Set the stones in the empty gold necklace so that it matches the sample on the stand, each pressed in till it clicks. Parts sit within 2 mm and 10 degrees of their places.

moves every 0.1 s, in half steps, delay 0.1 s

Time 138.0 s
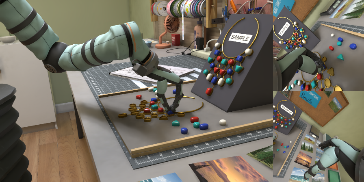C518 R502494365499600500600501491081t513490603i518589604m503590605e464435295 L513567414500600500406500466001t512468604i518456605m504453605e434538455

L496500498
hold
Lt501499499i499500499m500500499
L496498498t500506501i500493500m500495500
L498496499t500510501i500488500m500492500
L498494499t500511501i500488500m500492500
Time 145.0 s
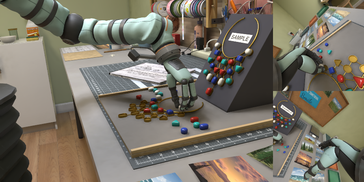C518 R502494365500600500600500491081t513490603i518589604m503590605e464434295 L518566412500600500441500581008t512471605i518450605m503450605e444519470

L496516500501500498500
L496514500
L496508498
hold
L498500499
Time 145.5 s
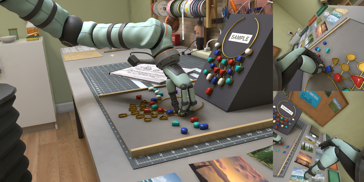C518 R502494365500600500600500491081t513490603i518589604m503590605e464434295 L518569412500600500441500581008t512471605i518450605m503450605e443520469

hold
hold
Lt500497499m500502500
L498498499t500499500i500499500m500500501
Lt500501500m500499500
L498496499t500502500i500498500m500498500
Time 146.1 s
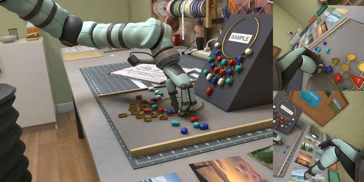C518 R502494365500600500600500491081t513490603i518589604m503590605e464434295 L518569412500600500441500581009t513472605i518450605m503450605e443520469

Lt500502500i500497500m500497500
L499494497t500503500i500497500m500496500
L498490499t500503500i500499500m500498500
L496488498t500502499
L496490498t500500499m501500500
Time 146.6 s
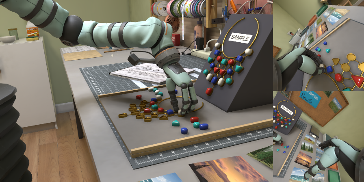C518 R502494365500600500600500491081t513490603i518589604m503590605e464434295 L518568413500600500441500581016t512475605i518447605m503446605e443520469

L498494499
Lt500499500
hold
Lt500497500i500502500m500503500
Lt500494500i500504500m500505500
Li500504500m500505500
Lt500495500i500505500m500505500
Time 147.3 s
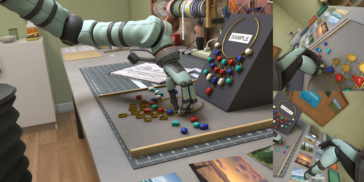C518 R502494365500600500600500491081t513490603i518589604m503590605e464434295 L518567413500600500441500581011t513473605i518449605m504449605e443520469

Lt500495500i500505500m500505500
Lt500499500i500505500m500500499
Lt500500499i500505500m500499499
Lt500495498i500501499m500503499
Lt501492497i499503498m500504499
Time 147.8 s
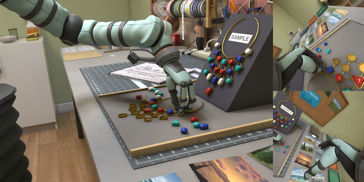C518 R502494365500600500600500491081t513490603i518589604m503590605e464434295 L518567412500600500441500581004t513470605i518455606m503451605e443520469

Lt500494499i499501499
L498500499m500503499
L498506499t500496499
L498514499t500495499i500502499
L498520499t500495498m500503499
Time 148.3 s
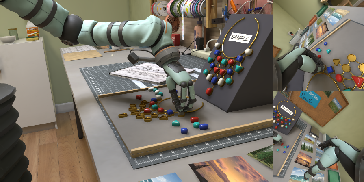C518 R502494365500600500600500491081t513490603i518589604m503590605e464434295 L518567412501600500441500581000t513467604i517456605m503452606e443520469

L498524499t500494498m500504499
L497524501
hold
L500512500m501504498
L500500500
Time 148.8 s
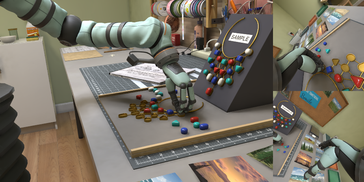C518 R501494365500600500600500491081t513490603i518589604m503590605e464435295 L518568412501600500441501581000t512466604i518456605m503452606e443520469

L500498500
hold
hold
hold
L498498499t500494498
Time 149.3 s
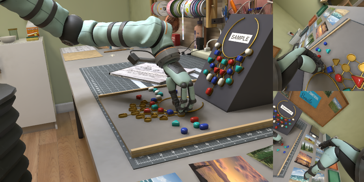C518 R502494365500600500600500491081t513490603i518589604m503590605e464434295 L518568412500600500441500581000t513466604i518455605m503452606e443520469

Lt500498499i500499500m500501499
L498496499t500506500i500493500m500496499
L498492499t500511500i500489500m500492499
L498484499t499512501
L497474494500498500500
L489468471500492500500t500503500
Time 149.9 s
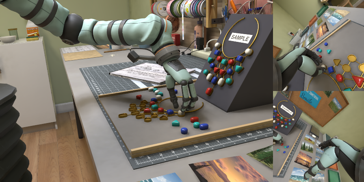C518 R502494365500600500600500491081t513490603i518589604m503590605e464434295 L518566412500600500441500581018t513476604i518446605m503445605e444519470

L480470445500486500500
L477484435500484500500
L481500439500486500500
L487504461500490500500
L495502488
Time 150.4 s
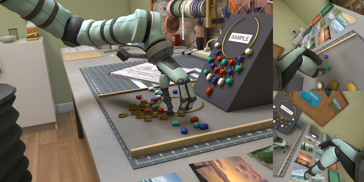C518 R502494365500600500600500491081t513490603i518589604m503590605e464434295 L514562399500600500432500573020t513477604i518444605m503444605e445521467

hold
hold
hold
hold
L496520498500498500500
L496542500500494500500
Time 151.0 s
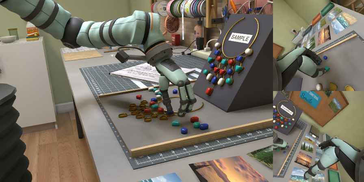C518 R502494365500600500600500491081t513490603i518589604m503590605e464434295 L514563398500600500431500572020t513477604i518444605m503444605e445521466

L497532501
L498514499
hold
hold
hold
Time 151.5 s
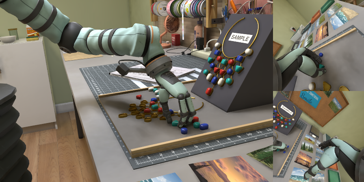C518 R502494365500600500600500491081t513490603i518589604m503590605e464434295 L513570398500600500429500570020t513477604i518444605m503444605e443525464

L496496498
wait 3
L496496498t500496500i500503500m500504500
hold
Li500503500m500504500
L498498499t500497500i500504500m500504500
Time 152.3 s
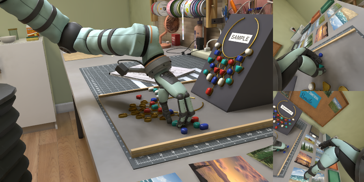C518 R502494365500600500600500491081t513490603i518589604m503590605e464434295 L513570398500600500429500570016t513475604i518446605m503446605e443525464

Lt500497500m500504500
Li500504500m500504500
Lt500502500i500504500m500499500
Li500504500
Li500504500
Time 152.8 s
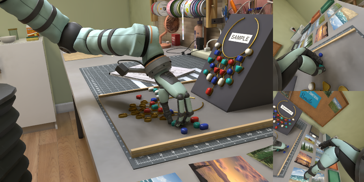C518 R502494365500600500600500491081t513490603i518589604m503590605e464434295 L513570398500600500429500570010t513473604i518451605m503449606e443525464

Li500504500
L498496499i500504500
Lt500498500i500501500m500501500
Lt500495499i500501499m500502499
Lt500495500i500502500m500505500
